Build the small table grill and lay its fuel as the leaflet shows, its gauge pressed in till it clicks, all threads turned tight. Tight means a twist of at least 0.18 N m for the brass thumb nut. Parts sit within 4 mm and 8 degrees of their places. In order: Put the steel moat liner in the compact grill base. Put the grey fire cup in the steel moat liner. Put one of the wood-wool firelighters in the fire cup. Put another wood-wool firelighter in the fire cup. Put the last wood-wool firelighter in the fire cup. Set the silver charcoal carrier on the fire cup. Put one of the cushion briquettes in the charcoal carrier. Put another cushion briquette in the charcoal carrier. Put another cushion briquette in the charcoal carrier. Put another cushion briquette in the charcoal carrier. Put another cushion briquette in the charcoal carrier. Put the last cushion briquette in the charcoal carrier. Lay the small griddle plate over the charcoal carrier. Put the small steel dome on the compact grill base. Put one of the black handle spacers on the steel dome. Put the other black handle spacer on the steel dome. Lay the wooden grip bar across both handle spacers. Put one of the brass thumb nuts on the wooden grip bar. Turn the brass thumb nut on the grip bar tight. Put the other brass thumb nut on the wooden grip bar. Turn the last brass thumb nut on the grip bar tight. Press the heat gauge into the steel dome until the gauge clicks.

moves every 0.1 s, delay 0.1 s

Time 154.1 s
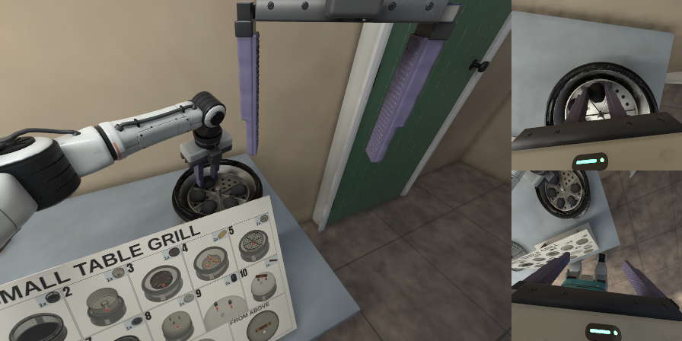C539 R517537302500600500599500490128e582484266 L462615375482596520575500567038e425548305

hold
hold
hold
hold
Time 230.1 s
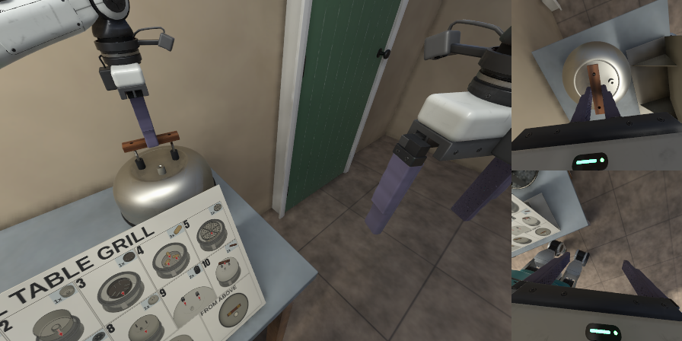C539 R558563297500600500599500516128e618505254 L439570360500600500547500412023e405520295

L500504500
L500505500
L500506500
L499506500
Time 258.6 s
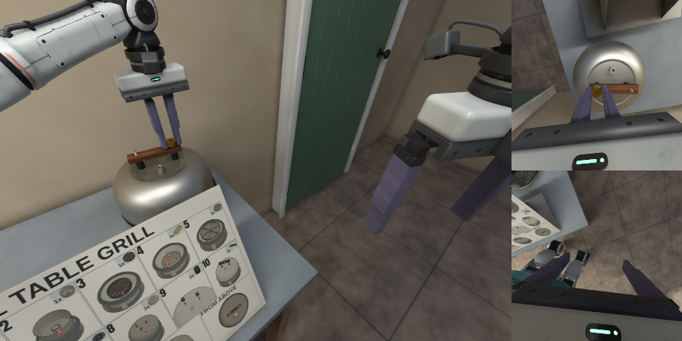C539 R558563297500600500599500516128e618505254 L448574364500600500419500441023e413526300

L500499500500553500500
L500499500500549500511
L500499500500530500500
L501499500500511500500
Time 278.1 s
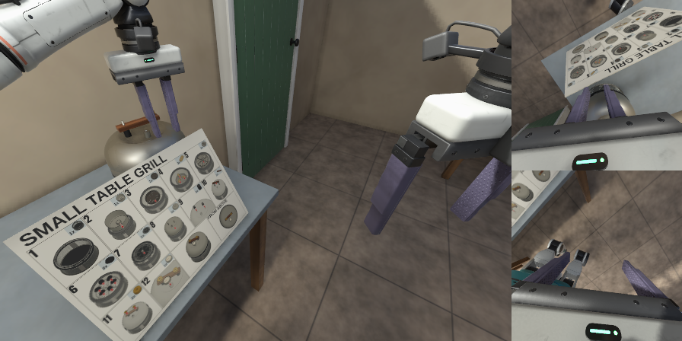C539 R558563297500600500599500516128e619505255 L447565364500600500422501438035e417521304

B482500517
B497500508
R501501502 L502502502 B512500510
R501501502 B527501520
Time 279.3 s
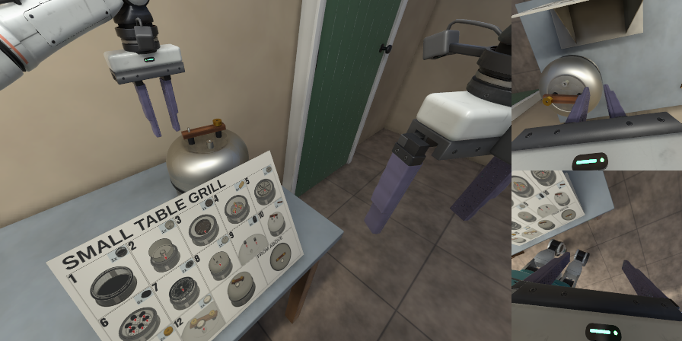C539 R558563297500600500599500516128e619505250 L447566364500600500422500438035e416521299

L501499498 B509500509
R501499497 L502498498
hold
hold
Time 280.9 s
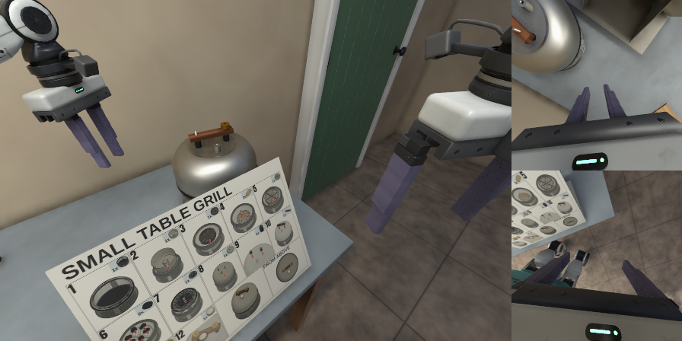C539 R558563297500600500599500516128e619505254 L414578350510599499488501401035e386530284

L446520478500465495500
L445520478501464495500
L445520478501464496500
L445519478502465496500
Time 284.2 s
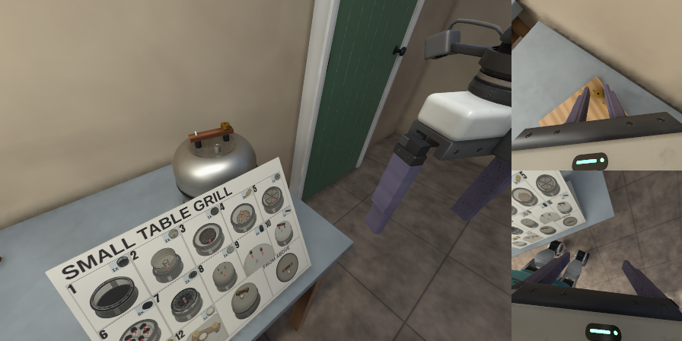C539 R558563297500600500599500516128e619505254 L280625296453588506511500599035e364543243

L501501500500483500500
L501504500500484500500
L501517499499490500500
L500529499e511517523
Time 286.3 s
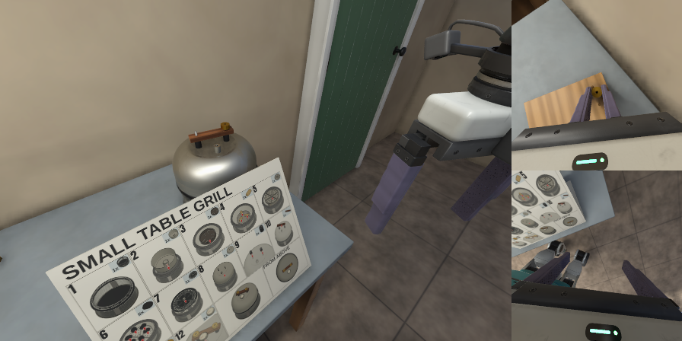C539 R558563297500600500599500516128e619505254 L280635296454588493486500599024e369551259

L510467504
L521464510500502500500
L535469517500504500500
L547476523500506500500
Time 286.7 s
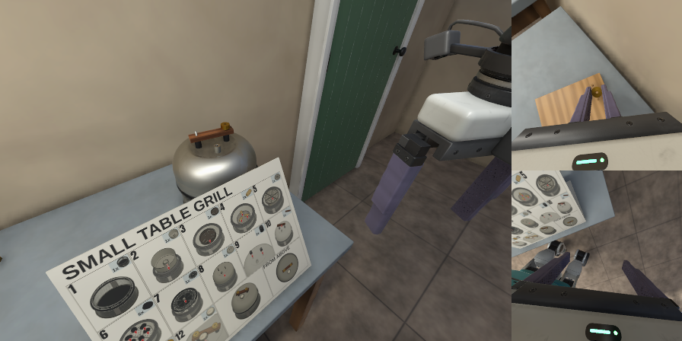C539 R558563297500600500599500516128e619505254 L284622298453588494488500599024e365542249

L554479526500506500500
L556480527500506500500
L557480527500506499500
L557480527499507499500
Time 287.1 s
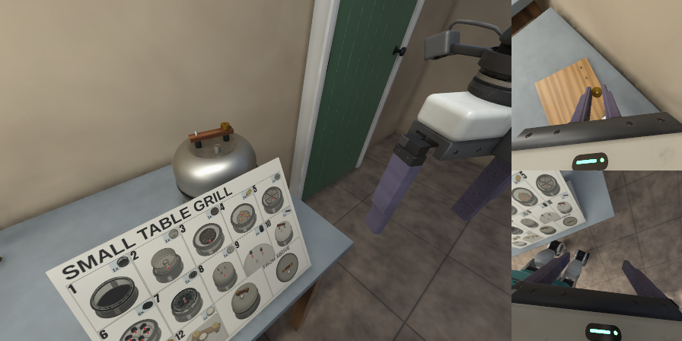C539 R558563297500600500599500516128e618505254 L303613307452588498495499600024e363541240

L558481528499507499500
L558481528499506499500
L558481528499506499500
L558481528499507499500
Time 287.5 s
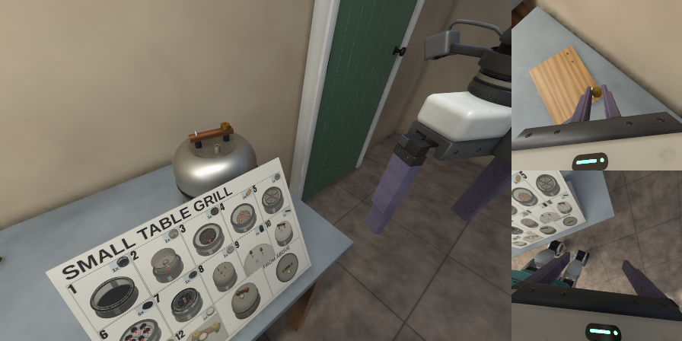C539 R558563297500600500599500516128e618505254 L330603321452588503506500600024e364540243

L557481527500507499500
L556480527500507499500e510491529
L556480527500506500500e513487533
L557480527500506500500e516487536
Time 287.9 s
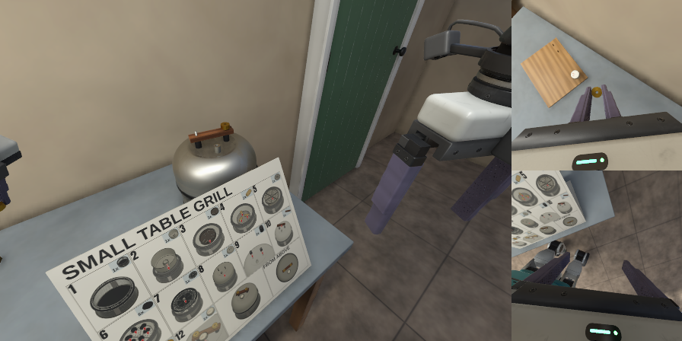C539 R558563297500600500599500516128e619505254 L355594333454588508516500599024e367538255

L557480527499507500500e519490537
L556480528500507499500
L556480528500506499500
L556480527500506500500
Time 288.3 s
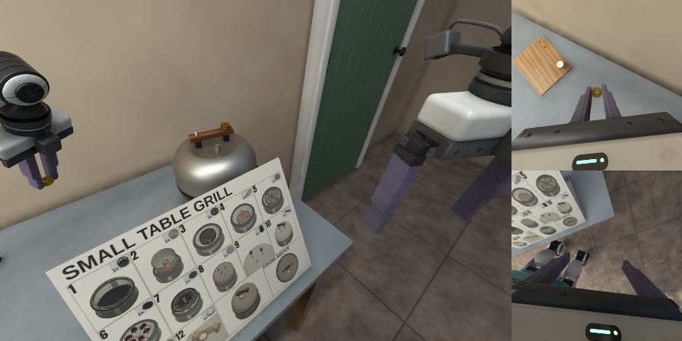C539 R558563297500600500599500516128e619505254 L380585344454588512526500597024e375532271

L557479527500507500500
L556479527500507500500e536485533
L556479527500507500500e539484530
L556480527501507500500e542486528
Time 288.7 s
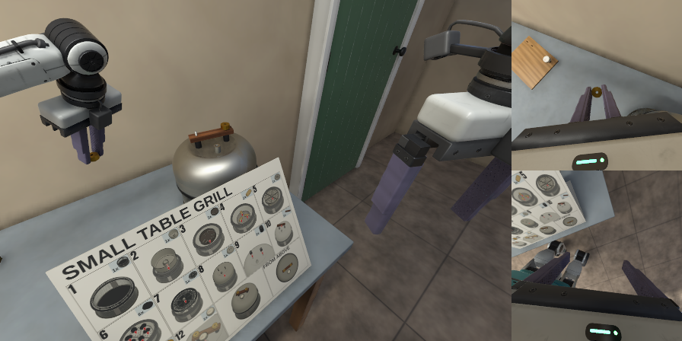C539 R558563297500600500599500516128e619505254 L405576356456588516535501594024e389527286

L554481526501506500500e544488525
L549482524501506500500e543488520
L537486518501505500500
L524491512501503500500
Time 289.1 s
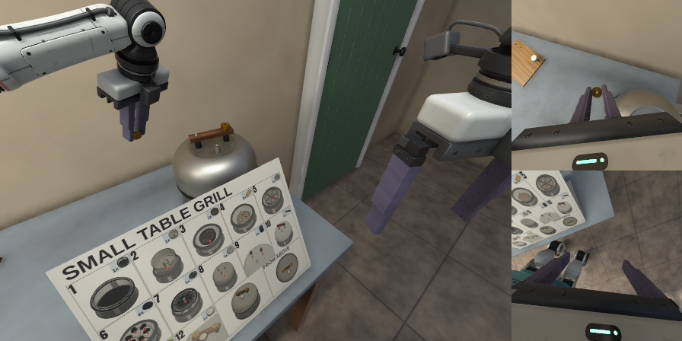C539 R558563297500600500599500516128e618505254 L428568367457588520543501590024e409521298

L511495506
hold
hold
hold
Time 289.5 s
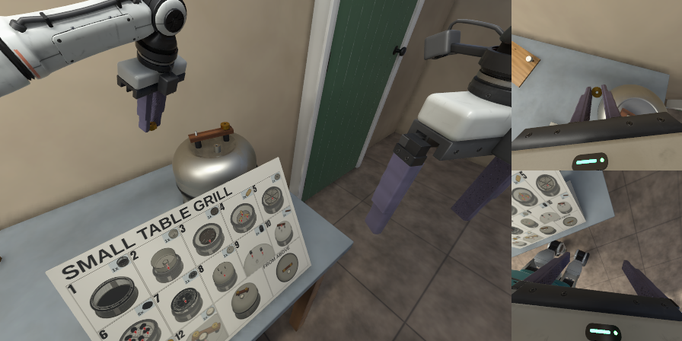C539 R558563297500600500599500516128e618505254 L435565371458588522546500589024e415520300

hold
hold
B500500495
B500500481
L502500500 B500500464
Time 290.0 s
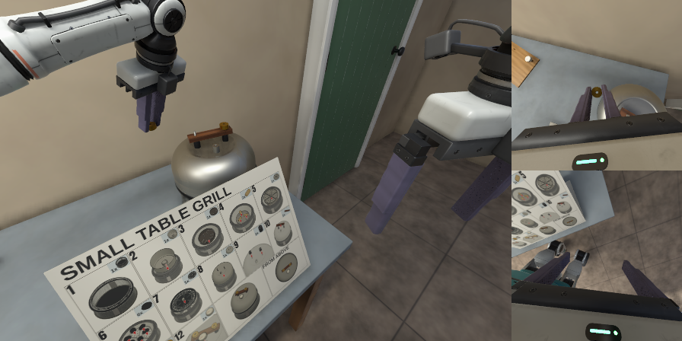C539 R558563297500600500599500516128e618505254 L434565371458588522546500589024e414520299

R502500499 B501500454
B501500455
R500500500 L500500501 B501500467
hold
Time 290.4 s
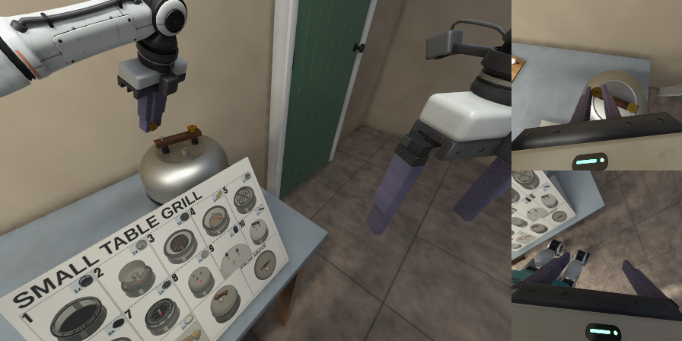C539 R558563297500600500599500516128e618505255 L435565371458588522546500589024e414520299

R498500501 L498500500
hold
L499500499
hold
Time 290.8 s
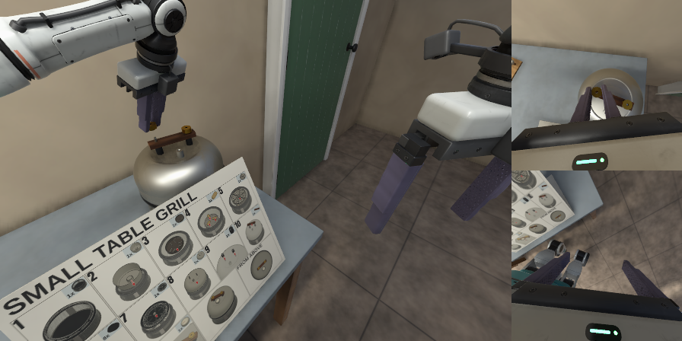C539 R558563297500600500599500516128e619505254 L434565371458588522546500589024e415520300

hold
hold
L500507500
L500513501
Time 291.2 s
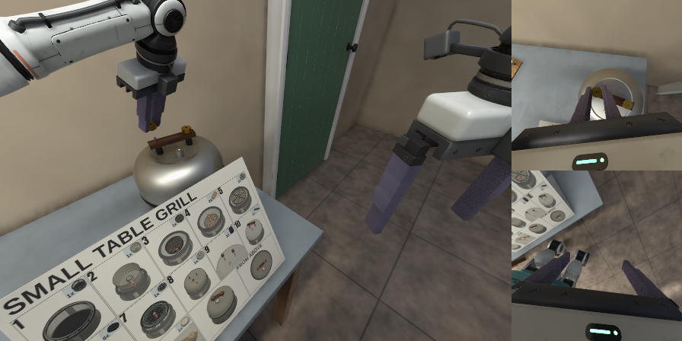C539 R558563297500600500599500516128e618505254 L434565371458588522546500589024e415520300

L500511501
L500504500500501499500
hold
hold
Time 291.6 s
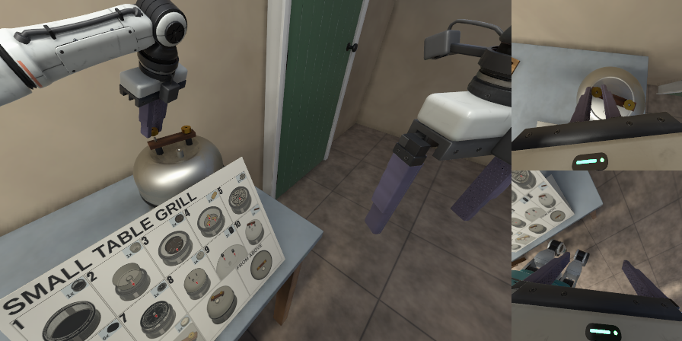C539 R558563297500600500599500516128e618505254 L434569371458588522546500589024e414522300

L501501501
L500503501
L500504500
L500505500
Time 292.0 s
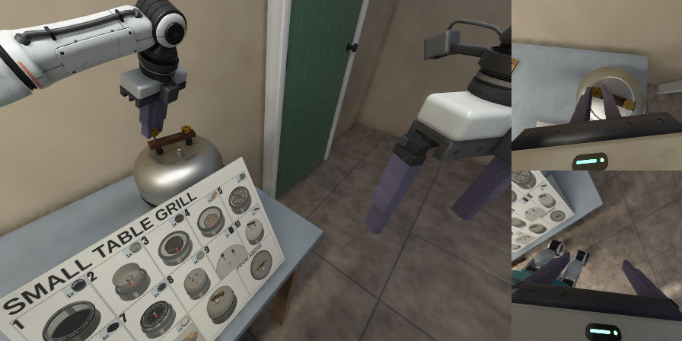C539 R558563297500600500599500516128e618505254 L434570371459588522546500589024e414522300

L500505500
L500505500
L500505500
L500505500
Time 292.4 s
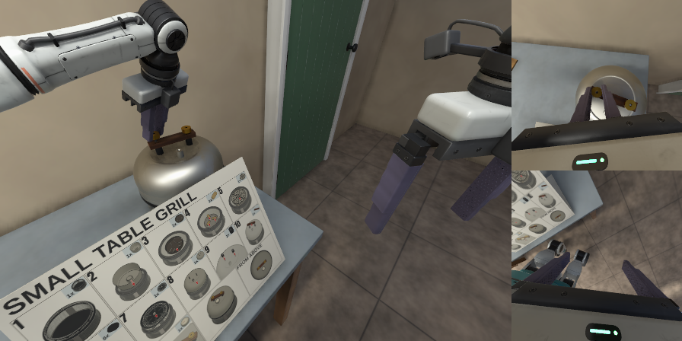C539 R558563297500600500599500516128e619505254 L434572371459588522546500589024e413523300

hold
L500501500
hold
L500501500499500500500
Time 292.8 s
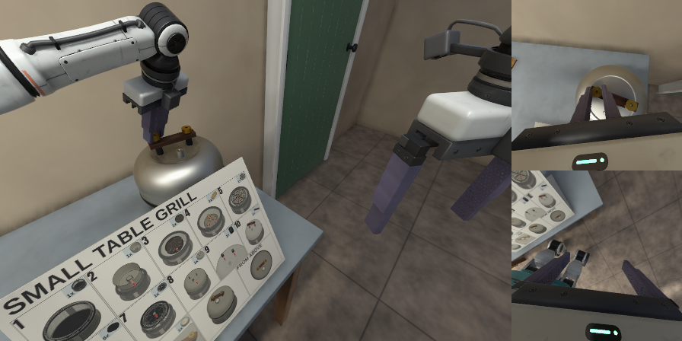C539 R558563297500600500599500516128e618505254 L434573371459588522546499589024e413524300

hold
hold
L500501500500500500511
hold
hold
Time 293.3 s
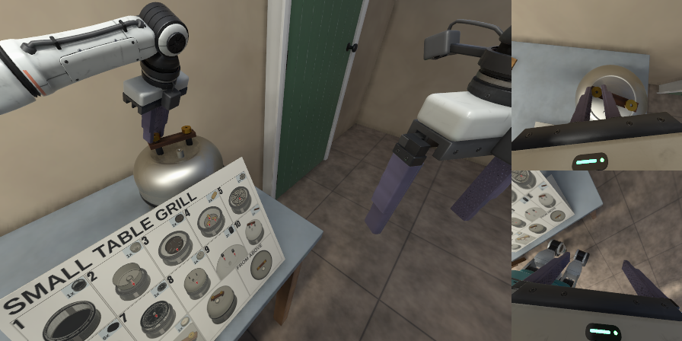C539 R558563297500600500599500516128e618505254 L434573371459588522546500589023e413524300

hold
L500500500499500499500
L501500500497500494500
L501501500494500489500
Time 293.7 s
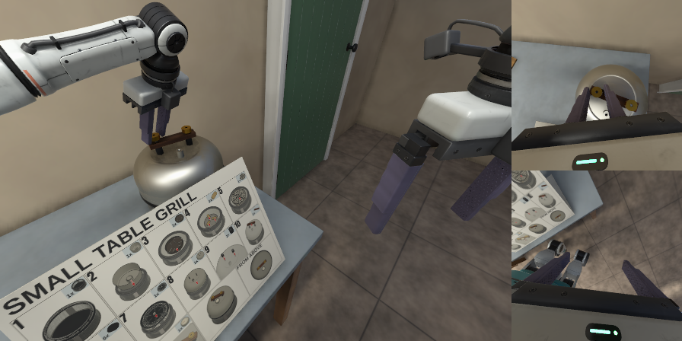C539 R558563297500600500599500516128e618505254 L434573371460589520546500589034e413524300

L500502500493500486500
L501502499493500486500
L501501499493500486500
L502500499493500486500
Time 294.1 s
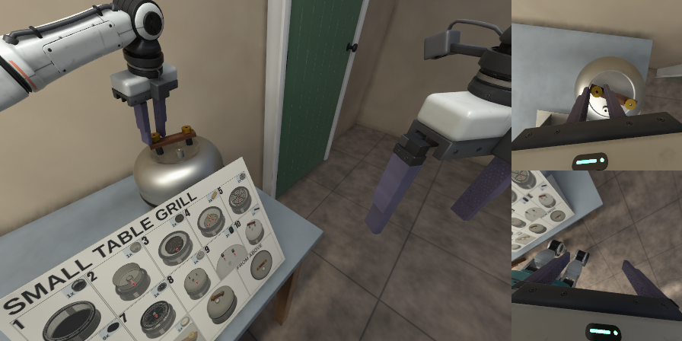C539 R558563297500600500599500516128e619505254 L435574370479597511546500589034e412525300

L502500500493500486500
L502500500493497486500
L501500500496478491500
L500500500499458498500e502498499
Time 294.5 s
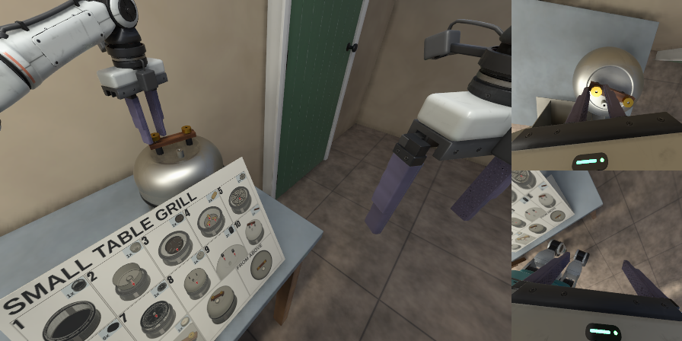C539 R558563297500600500599500516128e618505254 L435574370500600500541500591034e414526301

L500500500500450501500
L499499500500452500500
L500500500500469500500
hold
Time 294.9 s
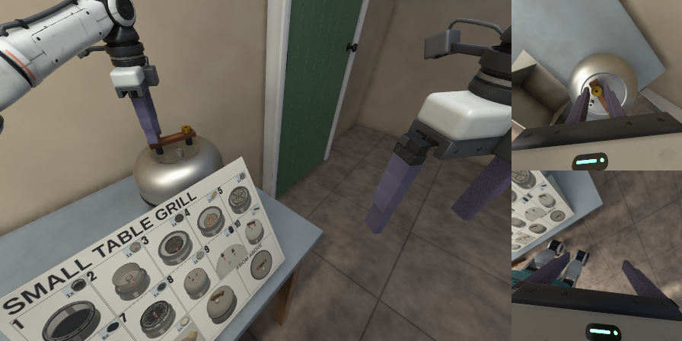C539 R558563297500600500599500516128e618505254 L436573370500600499474501597034e415526301

hold
L500500500501500500482
hold
hold
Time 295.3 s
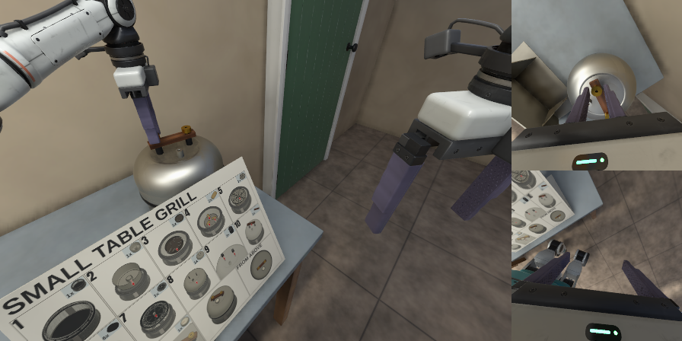C539 R558563297500600500599500516128e618505254 L436574370500600500470500595034e414526301

hold
hold
hold
L500500500500502500500
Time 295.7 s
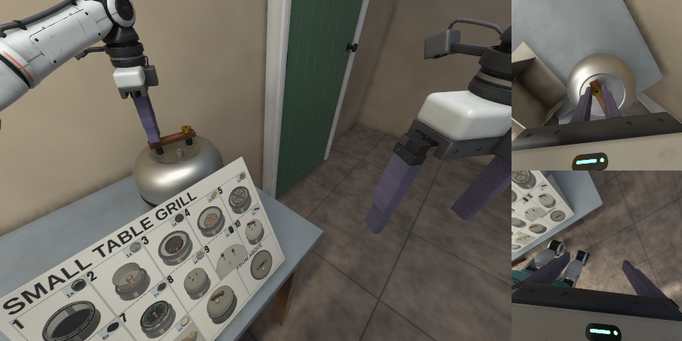C539 R558563297500600500599500516128e618505254 L436574370500600500470500595023e414526301

L500501500500508500500
L500502500500517500490
L500502500499533500500
L500502500499548500500e501498499
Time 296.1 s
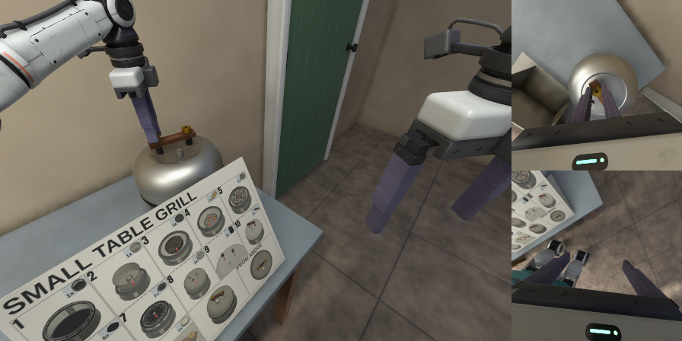C539 R558563297500600500599500516128e618505254 L436574370500600500488500599023e414526301

L500502500500555500500
L500502500500556500500
L500502500500556500500
L500502500500556500500
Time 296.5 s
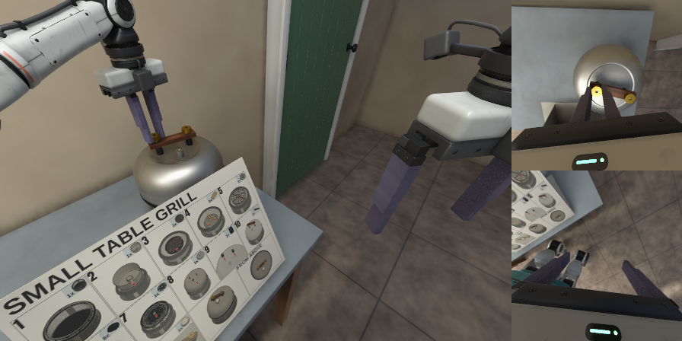C539 R558563297500600500599500516128e618505254 L436574370500600500564500577023e414526301

L500502500500556500500e500498501
L500502500500556500500
L500502500500556500500
L500502500500556500500
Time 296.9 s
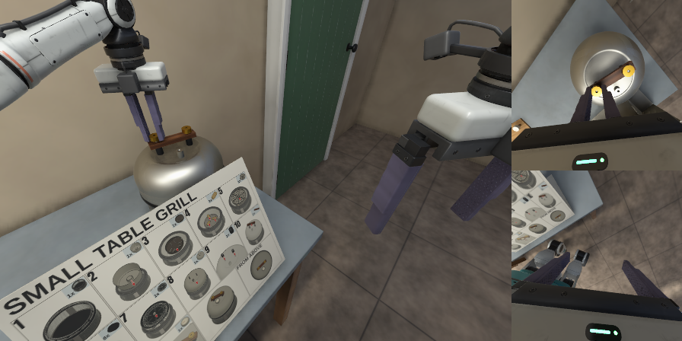C539 R558563297500600500599500516128e618505254 L435574370500600500600500504023e414526301

L500501500500556500500
L500501500500556500500e500498500
L501501500500556500500
L501501500500556500500
